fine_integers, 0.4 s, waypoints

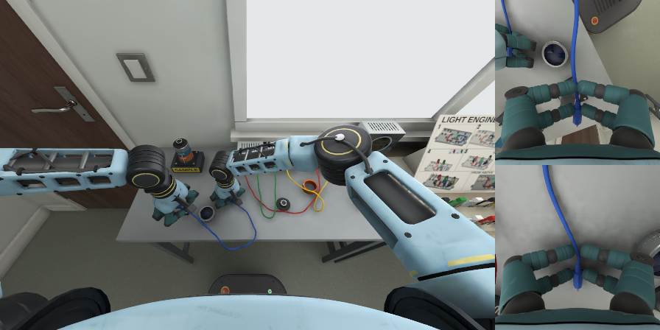R 424 73 -9, 0 0 -100, -57 82 0, 6, tips 18 -11 107, 19 11 108, -19 14 108, -19 -13 108. L 329 202 111, 1 0 -100, -84 54 -1, 0, tips 19 7 106, 19 -8 106, -19 -11 107, -19 11 106. Base. Head 0 52. Camera 126 1 594, 62 0 -79, 0 -100 0
42428,7324,-902,-9398,29949,24,573,1802,-1055,10743,1857,1138,10762,-1857,1354,10765,-1857,-1315,10764,32934,20154,11089,-15107,27449,-53,0,1858,659,10626,1857,-755,10622,-1857,-1062,10665,-1857,1141,10647,0,0,0,-17,9061

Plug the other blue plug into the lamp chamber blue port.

42314,7308,-1549,-9399,29975,36,0,1890,-637,10934,1857,589,10962,-1857,1613,10941,-1857,-1460,10897,32938,20233,11035,-15180,27500,-85,14,1866,-540,9622,1857,1094,8861,-1857,858,8889,-1857,-814,8875,-1,60,0,-39,9056
